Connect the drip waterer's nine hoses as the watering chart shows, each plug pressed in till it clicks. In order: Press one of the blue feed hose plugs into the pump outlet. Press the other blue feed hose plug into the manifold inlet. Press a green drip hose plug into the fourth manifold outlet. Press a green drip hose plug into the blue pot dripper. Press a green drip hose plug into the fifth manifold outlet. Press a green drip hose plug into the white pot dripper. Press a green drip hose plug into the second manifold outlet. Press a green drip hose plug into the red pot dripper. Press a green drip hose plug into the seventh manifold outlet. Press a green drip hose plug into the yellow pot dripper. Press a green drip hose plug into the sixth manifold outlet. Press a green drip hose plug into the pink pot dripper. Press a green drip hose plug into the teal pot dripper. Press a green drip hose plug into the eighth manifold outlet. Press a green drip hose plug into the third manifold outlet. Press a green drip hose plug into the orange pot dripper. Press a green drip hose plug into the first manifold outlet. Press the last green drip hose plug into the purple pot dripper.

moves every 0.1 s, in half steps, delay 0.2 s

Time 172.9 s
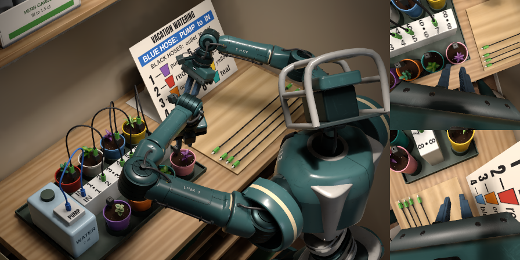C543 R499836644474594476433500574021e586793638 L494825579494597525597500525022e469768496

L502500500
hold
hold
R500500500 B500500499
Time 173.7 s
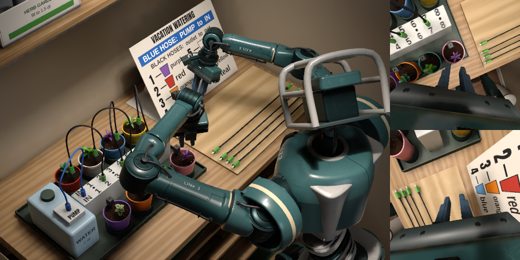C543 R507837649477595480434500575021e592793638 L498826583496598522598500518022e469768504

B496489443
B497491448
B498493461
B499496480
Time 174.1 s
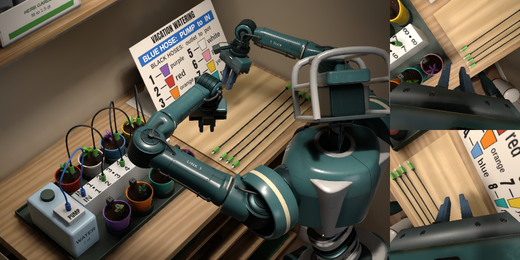C543 R535837664473595484447500585021e616793639 L515826600500598522600500501022e473768526

hold
hold
hold
hold
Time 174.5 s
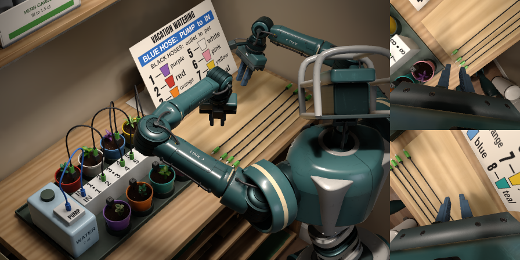C543 R540837666473595485450500587021e621793638 L518826603500598522600500498022e474768531

R504502500 L502502500
R515506506505496492500 L504512502494506501500
R533514512508492485500 L509522507486514501500
R548520519512490479500 L513532509478518502500
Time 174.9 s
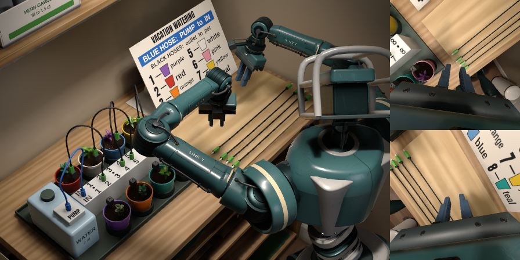C543 R542838666475596486449500586021e622793638 L518827603500598520600500496022e475768532

R560524524517488474500 L513538511476522503500
R566524527519488472500 L513540513473524505500
R563524529519488472500 L511540513473526505500
R561524531519486474500 L509538513475526507500
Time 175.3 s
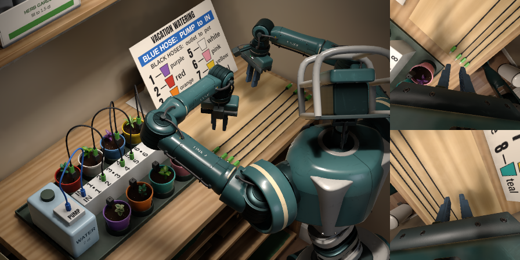C543 R554843672494600496442500581021e625792639 L521834606500600501598500480022e480772543

R561522531519486474500 L507536513475524507500
R561518531521488474500 L504534515475524509500
R559518532521488474500 L502534516477524512500
R555518532521486476500 L500532518476524514500
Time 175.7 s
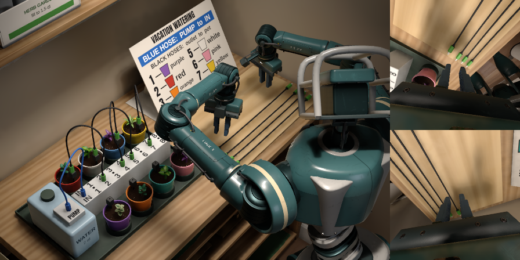C543 R568847679513598512434500575021e629791639 L523843609493598482592500462022e490777555

R553518532523486476500 L500532520476524514500
R549514531520488480500 L498528520481522512500
R541512528518490484500 L496522518485520510500
R532508521516492486500 L497518514487516511500
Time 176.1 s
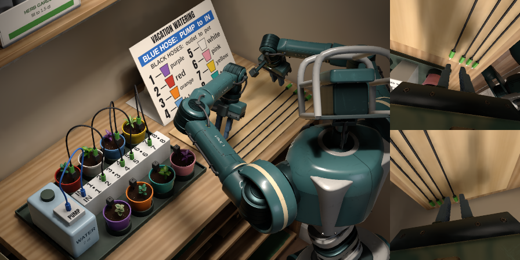C543 R579851686527592530427500568021e633791639 L522849613479592468584500446022e503782565

R523508514511494489500 L499514512491512509500
R515504512509496493500 L499508508493508505500
R509504507505496494500 L499506506496504504500
R506502505502498496500
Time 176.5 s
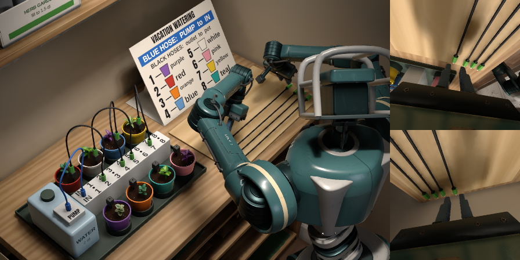C543 R585853690533586540423500564021e636791640 L522852616471588462578500438022e511785569

L498502502500502502500
hold
R500500500
hold
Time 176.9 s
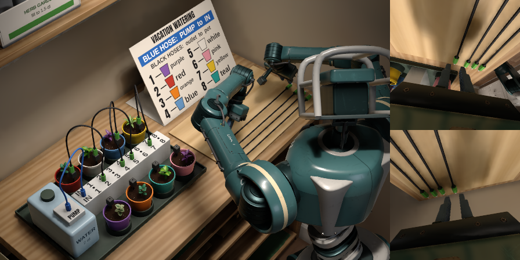C543 R586853691534585541423500564021e636791640 L522853616469587462578500437022e512786570

hold
R507512509511500493500 L493512491489502507500
R514522518520502484500 L486524482480504516500
R514530518518502484500 L488530483482502516500
R511528513513500487500 L491528487487502513500
R507526507509500493500 L495526491491502507500
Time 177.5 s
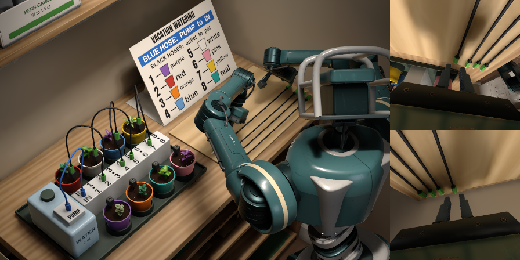C543 R588856693540578548423500564021e633794639 L520856614462581455577500436022e517791572

R504526502504500496500 L496526496
R502520502 L498522498
R500514500 L500514500
R500508500
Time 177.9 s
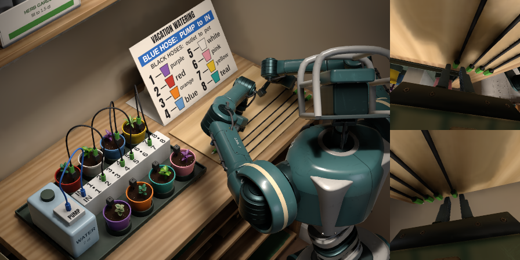C543 R589863695544573552423500564021e631797639 L519862612458576451576500435022e519795572

L500502500
hold
hold
R500500500500500500478 L500500500500500500478
hold
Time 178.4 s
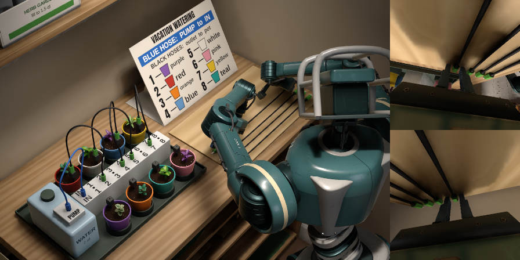C543 R589864694544573552423500564021e631797639 L519863612458577451576500435022e519795572

hold
hold
hold
hold
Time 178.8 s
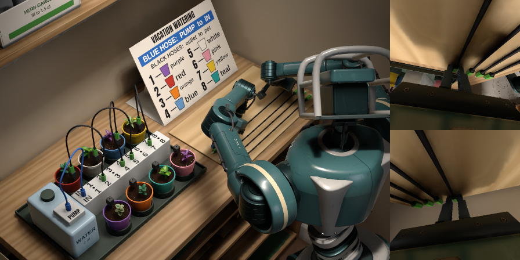C543 R589864695544573552423500564013e631797639 L519863612458576451576500435014e519796572

R500498500 L500498500
R498488498500500502500 L502488502502500498500
R497478494498500504500 L502474500504498496500
R490466485491502507500 L500460496509492493500
R480460476489504509500 L501454492513484489500
R473460467489506511500 L497458486515478488500
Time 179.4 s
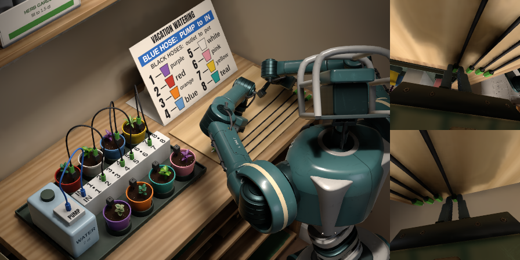C543 R588860694543575551424500564013e632795639 L519859612460578452577500436014e515791571

R470468459487506513500 L496464479517474488500
R466474456487506513500 L494472477517472488500
R465480454487506511500 L492478477519470488500
R463484452487506511500 L490482479519470490500
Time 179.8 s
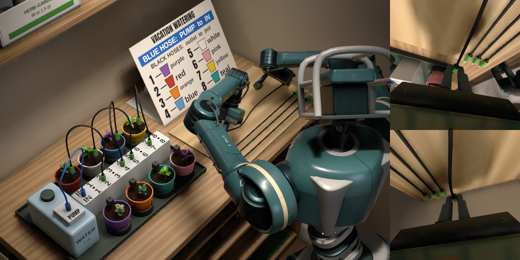C543 R582852686538583542426499567013e632791639 L518851609475587458587501450014e501783564

R463484452487506513500 L488482481521472492500
R463486452487508513500 L488480483523472492500e447474450
R463488454489508513500 L486480484523474492500
R464488456489506513500 L481480488523474494500
